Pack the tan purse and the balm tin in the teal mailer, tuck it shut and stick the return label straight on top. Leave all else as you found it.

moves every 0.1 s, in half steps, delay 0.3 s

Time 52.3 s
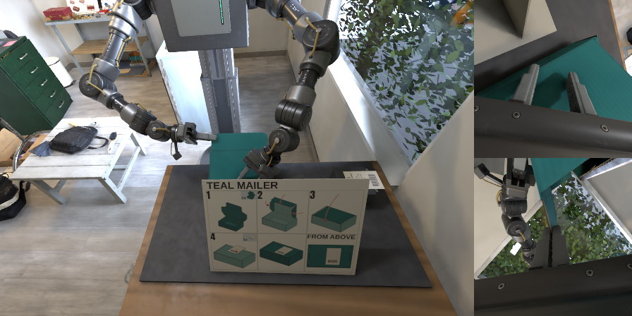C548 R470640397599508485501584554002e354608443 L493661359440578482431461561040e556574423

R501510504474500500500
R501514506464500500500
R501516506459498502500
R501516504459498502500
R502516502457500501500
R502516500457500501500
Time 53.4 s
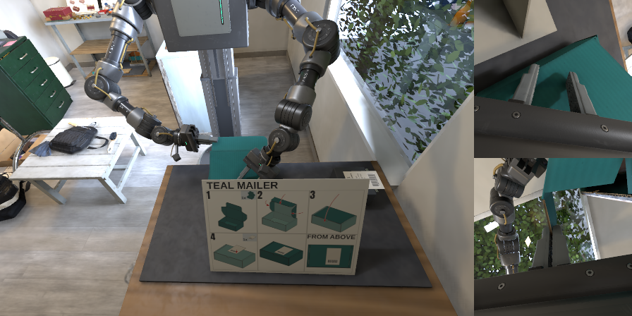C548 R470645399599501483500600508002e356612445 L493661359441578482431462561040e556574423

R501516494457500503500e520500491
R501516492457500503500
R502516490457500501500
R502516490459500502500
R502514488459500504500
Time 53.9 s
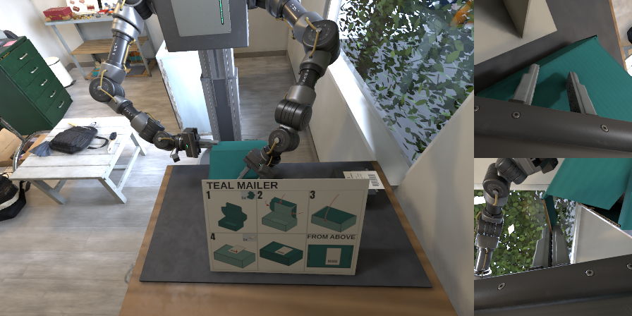C548 R470649399599496484499596473002e360614445 L493661359440578482431462561040e556574423

R502514488459500504500
R500512486459500504500
R500512486459500504500
R500512486459500504500
R500512486457500503500
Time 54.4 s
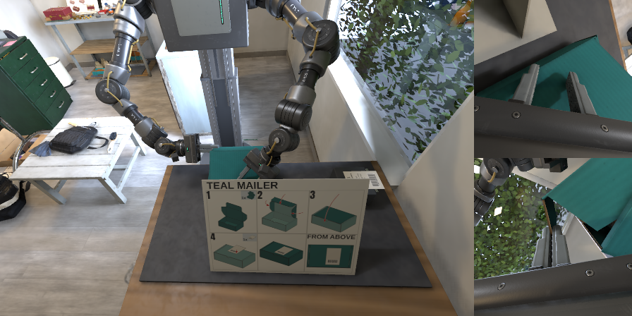C548 R470653397599492486498581441002e365616444 L493661359440578482431462561040e556574423

R502510486461500502500
R502508488465500503511
R501506492479502503500
hold
hold
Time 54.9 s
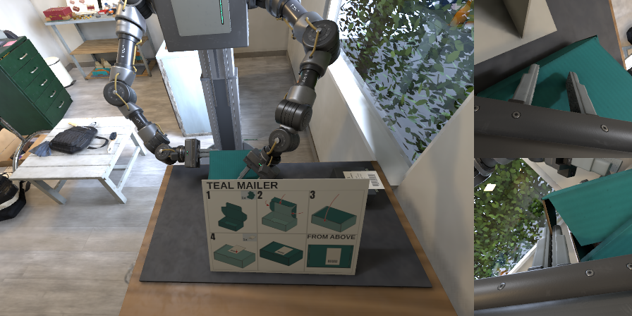C548 R470655394599488490498556417002e372618444 L493661359440578482431461561040e556574423

R503502496502500500500
hold
hold
hold
R501496506
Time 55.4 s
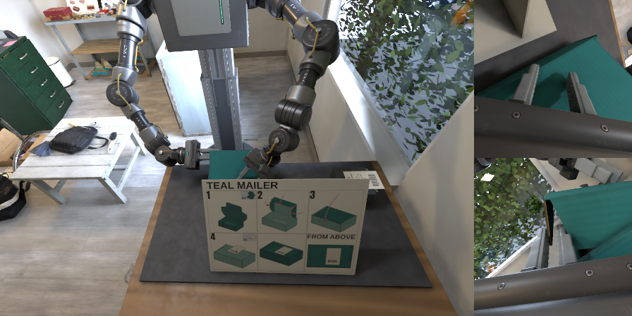C548 R470656393599488490497547412013e374618443 L493661359440578482431462561040e556574423

R502492514502500500507
R501490518
R499492516500500500529
R488496510
R474502508
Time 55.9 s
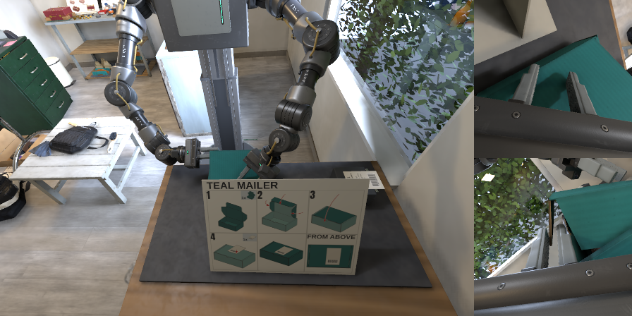C548 R470655395599488491497548412013e373617443 L493661359440578482431462561040e556574423

R457506505
R448504506502502502500
R463492506500510510500
R486480510501520520500
R502472512500526528500
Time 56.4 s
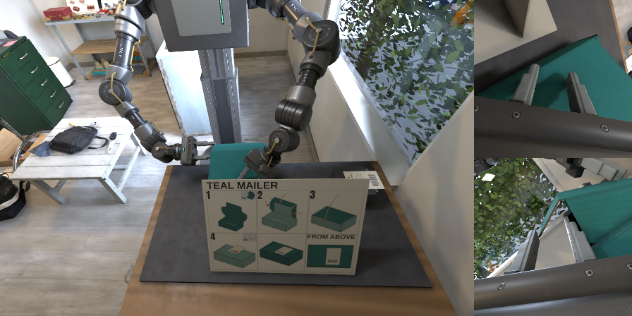C548 R465655398599488490497548412042e367616444 L493661359441578482431462561040e556574423

R502470514499528530494e442434481
R500470514499528530500
R500472514499528530494
R502474512499526530494
R506474511499526530500
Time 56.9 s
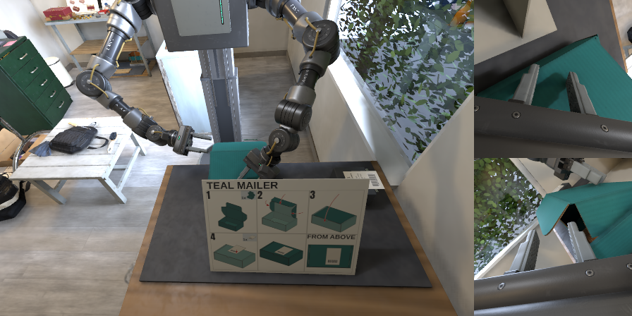C548 R461649400596507472472545415036e352605442 L493661359440578482431462561040e556574423

R515476506499528530494
R526482502501528529494
R539488498501528529500
R550492494499528530494e575500459
R562496490499528530500
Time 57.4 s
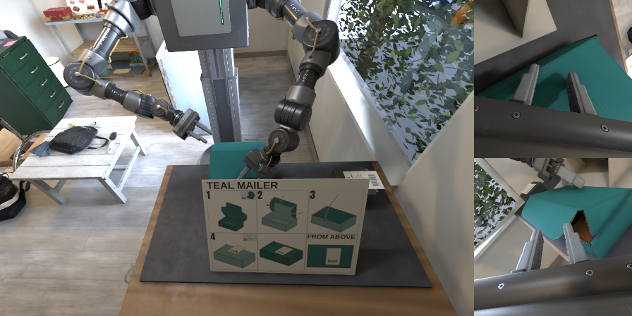C548 R462644403584528453445534423030e348596439 L493661359441578482431462561040e556574423

R571502485499528530494
R577504484501528531500
R577502486499528530496
R569500487500526526500
R558500491500522524497
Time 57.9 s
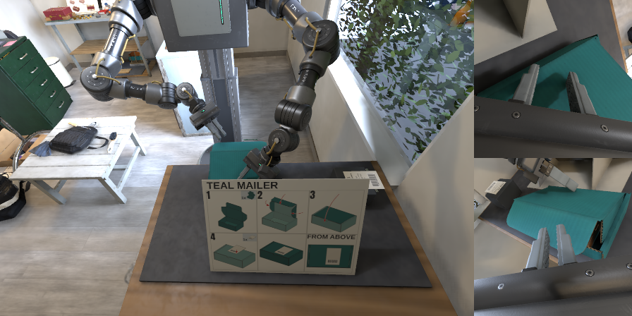C548 R477642401559547434421516441012e367597430 L493662359441578482431462561040e556574423

R533500495502514514500
R512500500501506506500
hold
R498502498
hold
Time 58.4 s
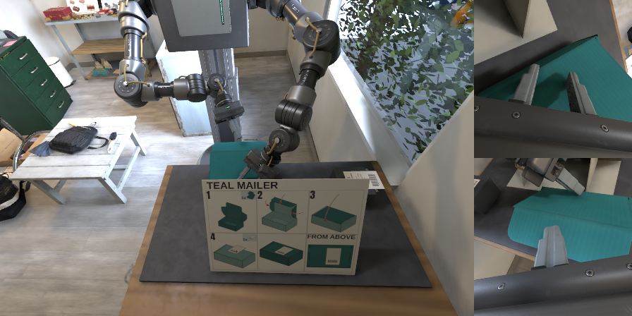C548 R491642399537556426411500455000e393607431 L493661359441578482431462561040e556574423

hold
R502512500 L503510509
R500524502498500500500 L501512508
R500534500 L501512508
R500532500500498500500
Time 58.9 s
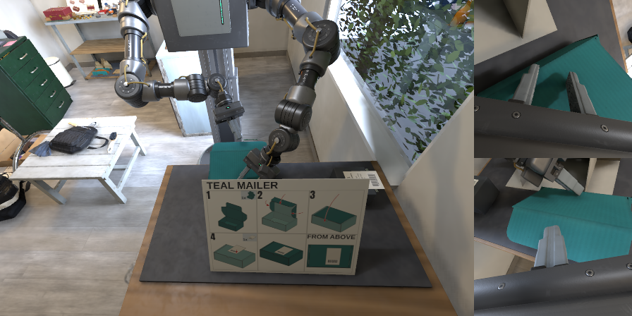C548 R491642398536556426410500456000e394607432 L493662359441578482431462561040e556574423

R500534500
R500532498500498498500
R499532492
R500530486
R499528480
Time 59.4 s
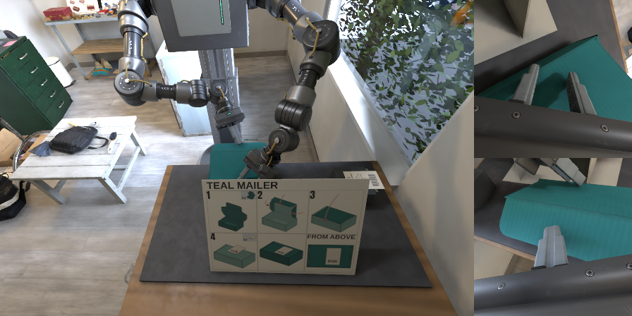C548 R491650398537556426411500455000e395603429 L493662359441578482431462562040e557574423

R500526476
R499522471
R499520471
R500516478e501508506 L503512507500504498500
R498516486 L503514507498508498500
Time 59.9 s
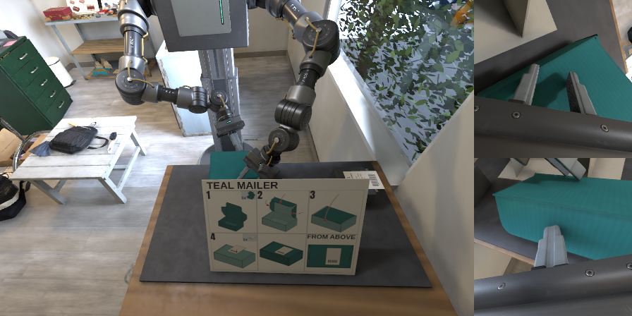C548 R491657395538555426411500455000e396602429 L493662359441578482431462562040e557574423

R499514492 L503516507496510497500
R499514494 L501516508494512497500
R499514496 L501516508492514497500
R499514496 L503518509493514495500
R499514496 L503518507495512495500
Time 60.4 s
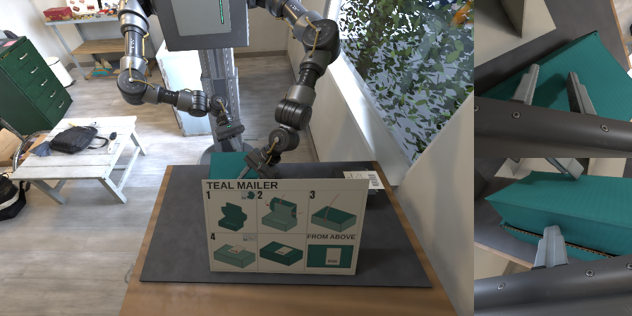C548 R491660393538555426411500454000e397603429 L493662360441578481434465566040e557573423

R499512496 L503516509496510497500
R499510496 L501516506500506498500
hold
hold
hold
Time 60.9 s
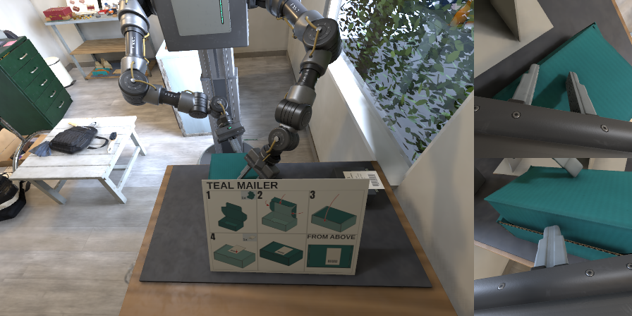C548 R491662393538555426411501454000e398604430 L493662360440578481440473576040e557573423

R495480515502500502500 L503516509496512497500
R490458535504498503500 L504518511489522494500
R473442532507492505500 L506520511483528491500
R455440517513486510500 L504520513483528491500
R440444496515482510500 L506520511483528491500
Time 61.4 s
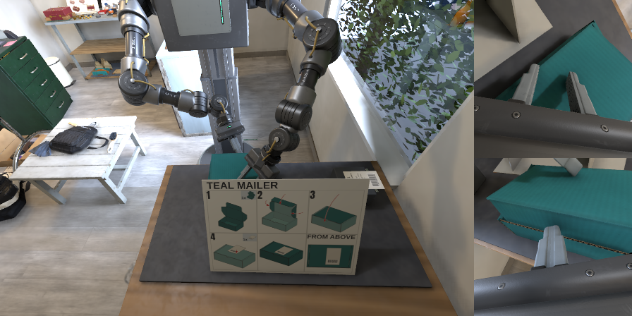C548 R490660396538556426411500454000e397604430 L493663360440578481444476579040e557573423

R434452481515482510500 L506520511483528493500
R432460469516482513500e469534527 L509522509483528493500
R428470456518480513500e473482490 L509522509483528493500
R422480441518480513500e463446468 L511522508483526491500
R424490433518482513500 L509520506489518492500
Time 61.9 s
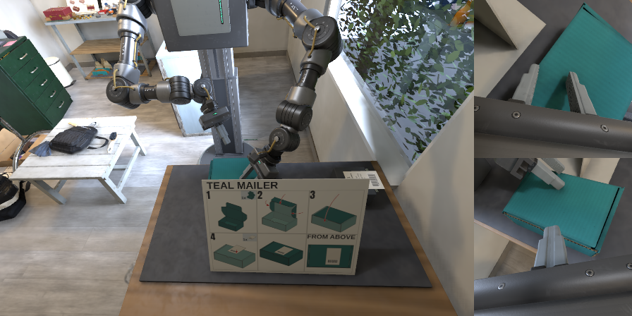C548 R480648398542565436417499444000e381612437 L494664361440578481461492592040e557572423

R435494439516484513500
R462496461 L510518504
hold
R500502498
R500500498
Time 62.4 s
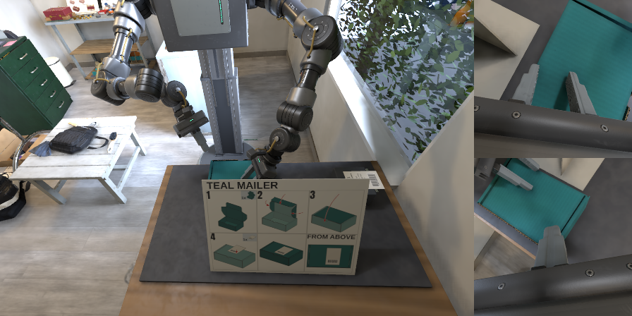C548 R460643384543578454427500431000e373604432 L494664362440578482477505597040e557571422

R500500498502500500500
hold
hold
hold
hold
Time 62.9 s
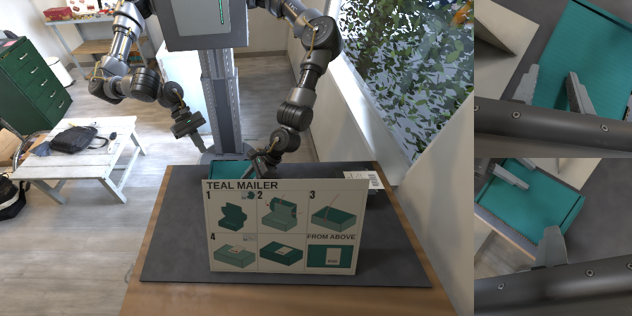C548 R460642384543579455428500431000e372602431 L494665362440578482477504597040e557571422

R503502496
R503502494
hold
R503502496
hold
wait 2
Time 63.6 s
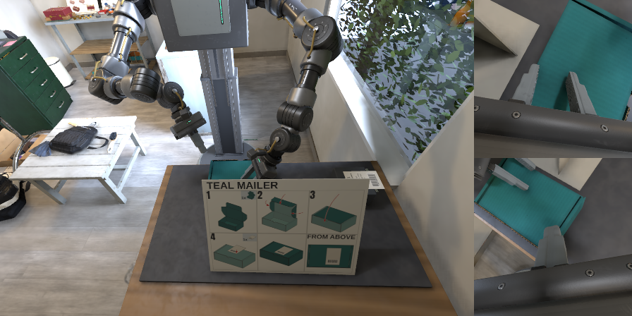C548 R460642383543579455428500431000e372602431 L494665362439578482477504597040e557571422

L515484506501500496540
L527456508503496494540
L552450504505484497540
R502498502 L578470504511472498540
L598490506514466498531
L605492503516464499500
L609496503516462499500
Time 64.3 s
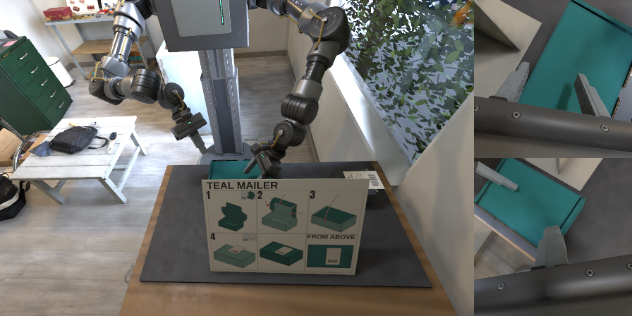C548 R460643382543579456428500431000e372602431 L499659363442579481473503596073e562565424

L609494501514462498500
L613492502514464498500
L615490502514464498500
L617492503516464499500
L619494503516462499500
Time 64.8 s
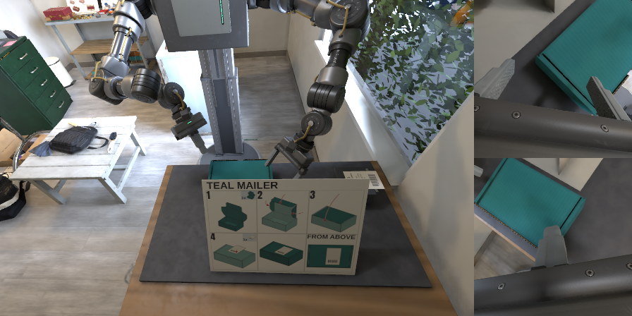C548 R460643383543579456428500431000e372602431 L525657364450583474444492583104e577562432

L615494502516464499500
L615494502514462498500
L611496502514464498500
L613498504515462496500
L609500503517464497500
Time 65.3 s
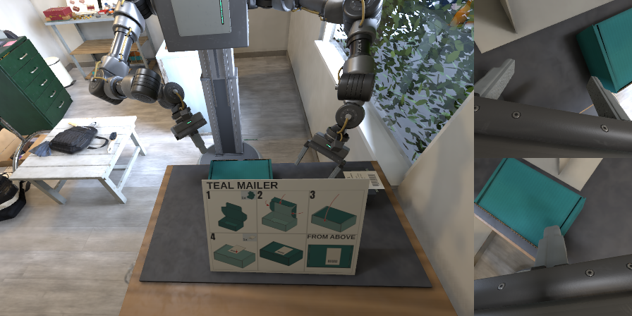C548 R460643383543579456428500431000e372602431 L553655365459587472422483560104e587560439

L605502503516464499500
L601504502514464498500
L595504503514464498500
L587504502515466496500
L569504501512472498500
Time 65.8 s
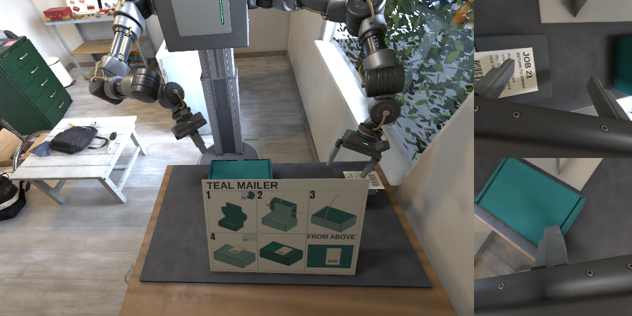C548 R460643383543579456428500431000e372602431 L581654365469591472407478530104e589560441

L542504501507482497500
L516502501502492498500
hold
hold
hold
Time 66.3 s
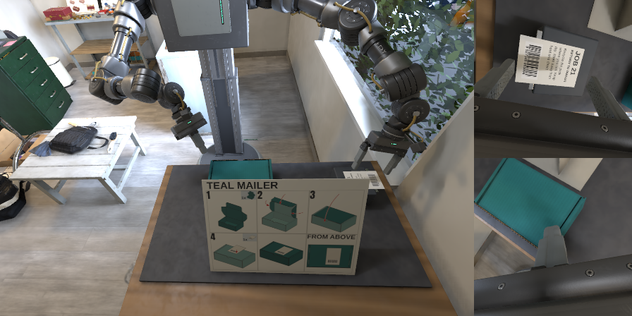C548 R460643383543579456428500431000e372602431 L600655366477594475403477503104e584565437

L498516498
L497530495
L495542495
L495540495
L494540497
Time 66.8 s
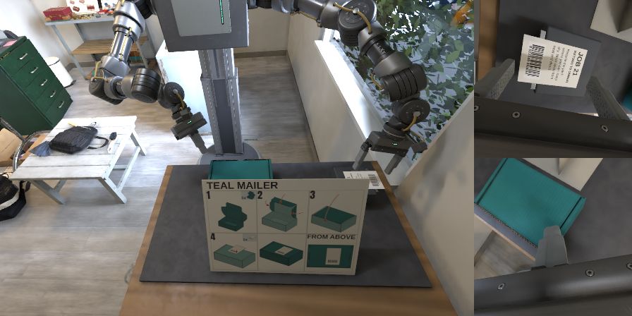C548 R460643383543579456428500431000e372602431 L600655366478594475403477502104e584566437

L497534495
L494518497
L492498499
L490478500
L490468500
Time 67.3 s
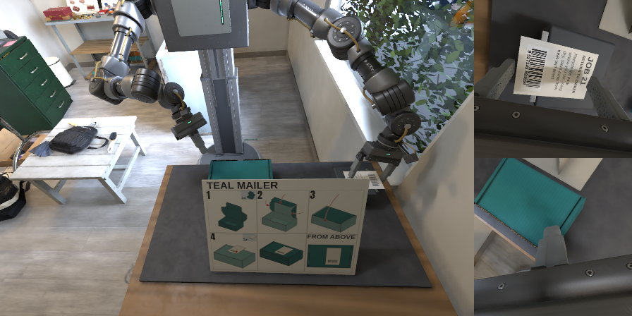C548 R460643383543579456428500431000e372602431 L599666365477594475403477502104e577576435

L484464501500502500500
L478466500500502500482
L486476500499500496500
L498488502500500490465
L506496503500500488500
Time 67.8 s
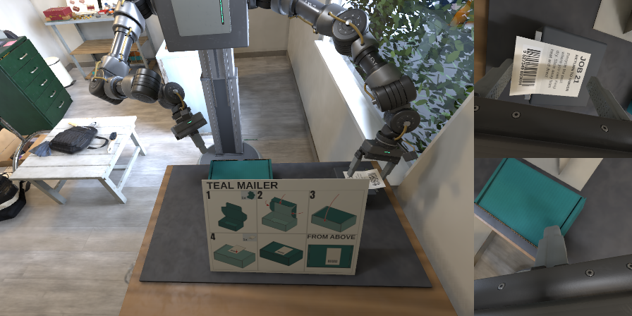C548 R461643383543579456428500431000e372602431 L597661364478594475403478502104e581570436

L506498499500500486468
L508500499500500486500
L508502499500500486479
L508502501500500488500
L510500500500500488479
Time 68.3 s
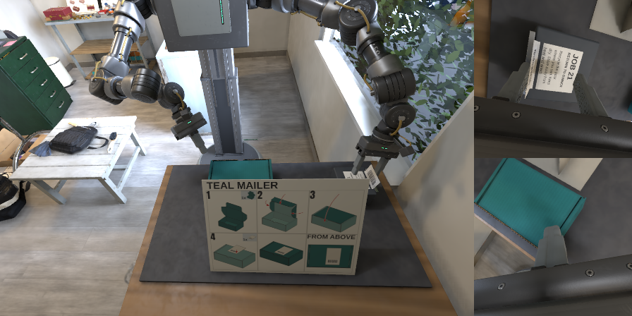C548 R460643383543579456428500431000e372602431 L596658364485595474401485503055e584564437

L512500500498500486500
L514500500498500486480
L516502501500500486500
L516500501500500488500
L502504500501500494500
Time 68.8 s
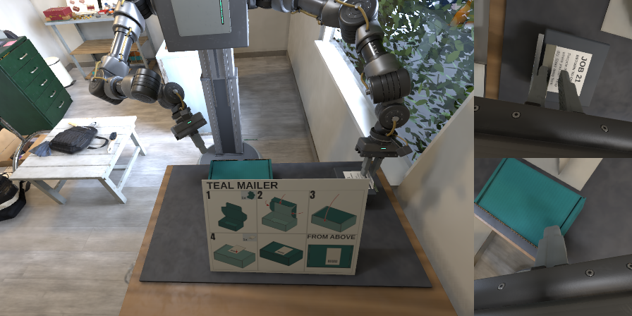C548 R460643383543579456428500431000e372602431 L598658364495597474400496503017e584563437

hold
hold
hold
L492490501
L482474501
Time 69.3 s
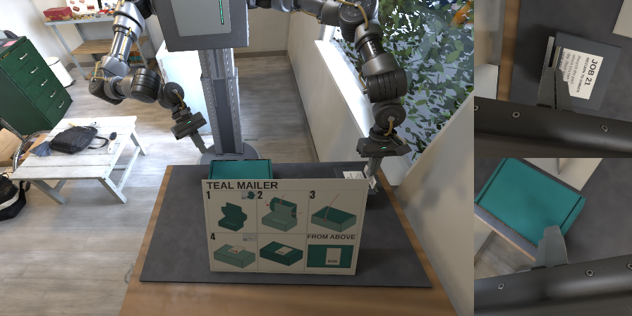C548 R460643383543579456428500431000e372602431 L601658364505596474400506502000e584562437

L471458501
L465450503
L465448503500500500500
L464450500
L457450501
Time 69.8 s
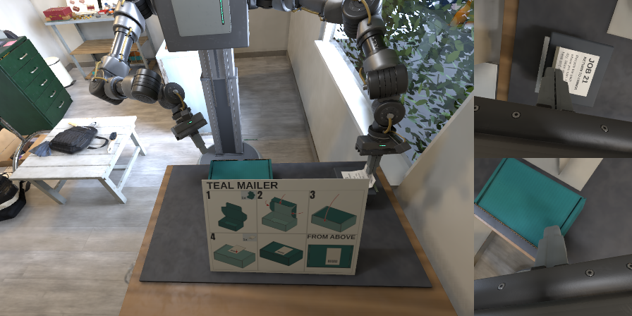C548 R461643383543579456428500431000e372602431 L599654364505596474400505502000e586558438

L445448501500500502500
L428446505495494505500
L418452507490488513500
L423470510485482518500
L438490510480478521500
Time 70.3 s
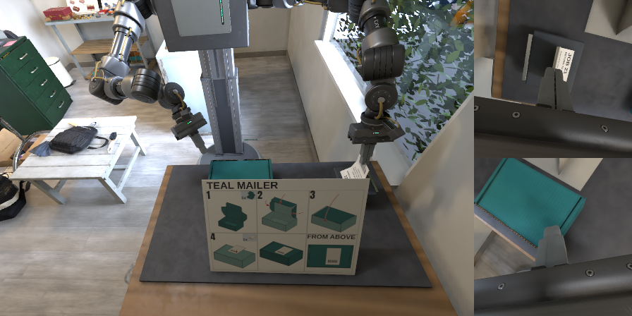C548 R460643383543579456428500431000e372602431 L588642365505596474400505502000e588549440

L446504510478476525500
L444504509478474525500
L442502511478476525500
L438502510478476525500
L439502513478476525500
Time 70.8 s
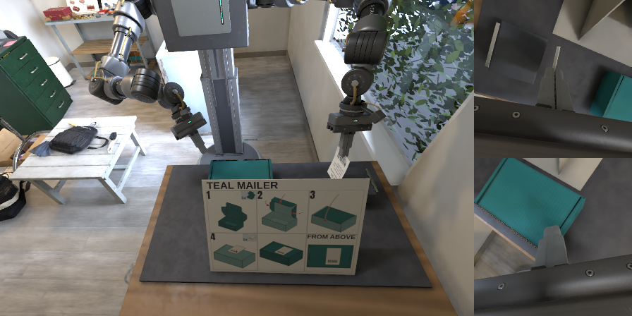C548 R460643383543579456428500431000e372602431 L572635366498593462401493489000e595548447

L437502512476474524500
L437502512476476524500
L437504512478476525500
L435504514478476525500
L429504513476474524500
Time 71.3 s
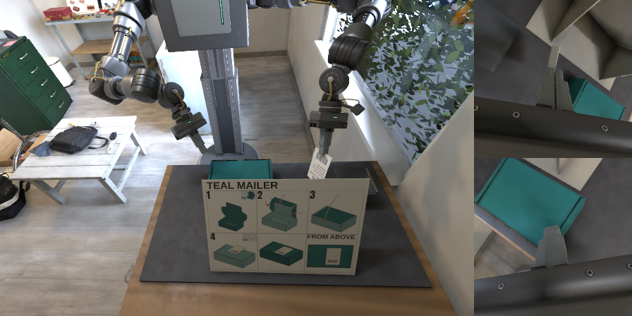C548 R460643383543579456428500431000e372602431 L556636369489581442410467471000e601555454

L429504513476476523500
L429504515476476523500e482546485
L429506515476476524500
L429508515478476525500
L435508514480478521500
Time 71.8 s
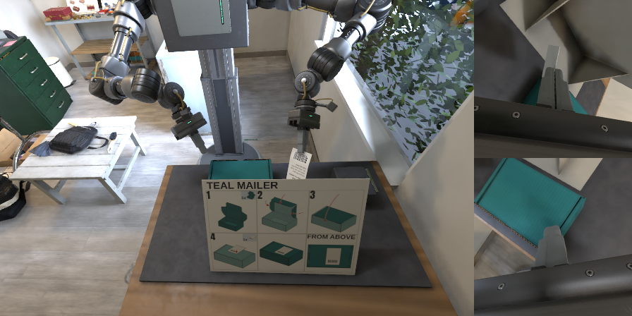C548 R460643383543579456428500431000e372602431 L540637372488565425427443462000e600565455

L439506513481480519500e454586483
L444506511481482517500e442602485
L445508512481482517500e424614484
L450508510481482515500e409620487
L450510510481482515500e395620495
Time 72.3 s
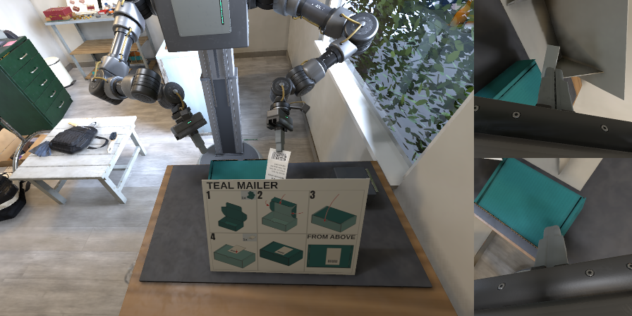C548 R460643383543579456428500431000e372602431 L523638376493549413448424461000e593581450

L446512510481482515500e390638527
L444512509481480515500e388654567
L441516513479478517500e375660597
L439516515477474519500e360636601
L432522518474472520500e352606592
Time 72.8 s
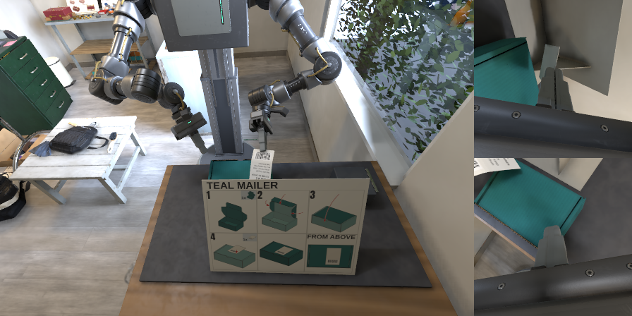C548 R460643383543579456428500431000e372602431 L510641379500537407466413465000e572609449

L428522517474472520500e354574576
L430524517474476520500e364554567
L437520514477478519500e374538563
L458514511484486512500e412520547
L479506507493492505500
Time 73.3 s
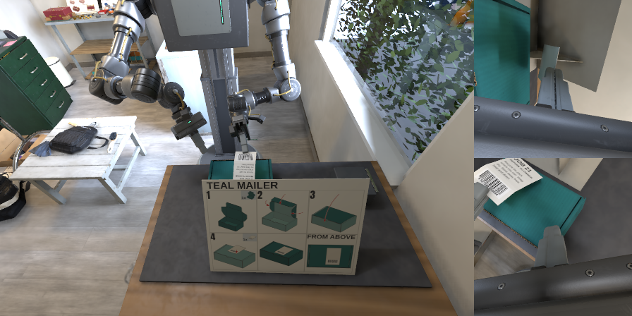C548 R460643383543579456428500431000e372602431 L494646383515522404488404476000e539639471

L496500501498498502500
hold
hold
R519512493498488500500 L502522502e497506516
R537524486498476500500 L501544506502500498500e491510533
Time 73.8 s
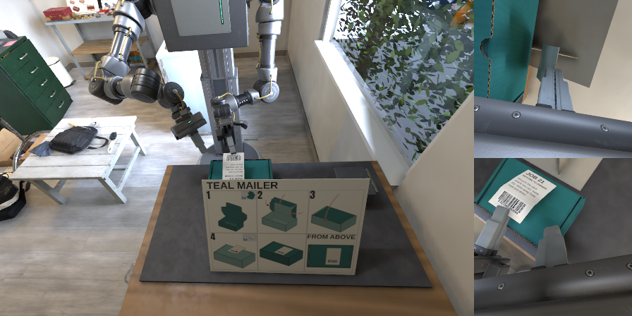C548 R460643383543579456428500431000e372602431 L485649385524513404500401486000e521644480

R554536480498466502500 L501556508510500500500e485512540
R560538479498462502500 L499550506520502499500e482508536
R562540478498460502500 L499542506528502500500e479506529
R560540477498462500500 L499534506531500499500e474504524
R560538479498462500500 L499520504522500500500e479502515
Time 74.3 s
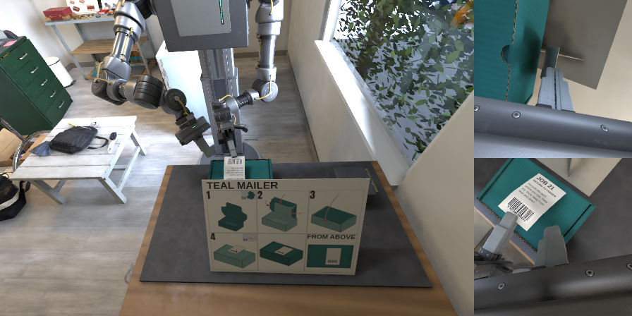C548 R466647380548579461438499422000e376602431 L486656386524515404499401484000e519645485

R560540481498462500500 L500508502
R556536479498464500500
R547534483498468502500
R528516488498480502500
R511506498
